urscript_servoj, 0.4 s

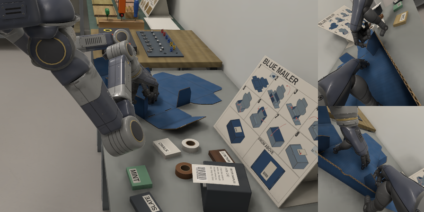R joints 33 35 -72 107 8 -90 47, 478 -83 57, 1 0 -100, 100 -1 1, 37, tips 15 12 112, 15 82 113, 6 45 77, -10 41 66, -22 39 60. L joints 16 50 -50 60 68 -75 -59, 550 25 11, 1 -2 -100, -13 99 -2, 96, tips 15 20 119, 21 -113 120, 4 -114 121, -12 -114 117, -28 -111 98. Torso joints 552. Base. Camera -313 -978 649, 62 64 -45, 74 -67 7
servoj([0.5740, 0.6162, -1.2540, 1.8761, 0.1398, -1.5696, 0.8146]) # right
rq_move(158) # right
set_thumb([0.015, 0.012, 0.112]) # right
set_index([0.015, 0.082, 0.113]) # right
set_middle([0.006, 0.045, 0.077]) # right
set_ring([-0.010, 0.041, 0.066]) # right
set_little([-0.022, 0.039, 0.060]) # right
servoj([0.2739, 0.8653, -0.8687, 1.0514, 1.1871, -1.3090, -1.0359]) # left
rq_move(0) # left
set_thumb([0.015, 0.020, 0.119]) # left
set_index([0.021, -0.113, 0.120]) # left
set_middle([0.004, -0.114, 0.121]) # left
set_ring([-0.012, -0.114, 0.117]) # left
set_little([-0.028, -0.111, 0.098]) # left
set_torso([0.552])
set_base([0.000, 0.000, 0.0000])

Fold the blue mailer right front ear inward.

servoj([0.6330, 0.6539, -1.2279, 1.9008, 0.2136, -1.5894, 0.7652]) # right
rq_move(157) # right
set_thumb([0.015, 0.011, 0.112]) # right
set_index([0.016, 0.082, 0.112]) # right
set_middle([0.006, 0.045, 0.080]) # right
set_ring([-0.010, 0.041, 0.065]) # right
set_little([-0.021, 0.039, 0.060]) # right
servoj([0.2653, 0.8643, -0.8786, 1.0290, 1.1745, -1.3073, -1.0339]) # left
set_thumb([0.017, 0.016, 0.120]) # left
set_middle([0.004, -0.105, 0.123]) # left
set_base([0.000, 0.000, 0.0004])
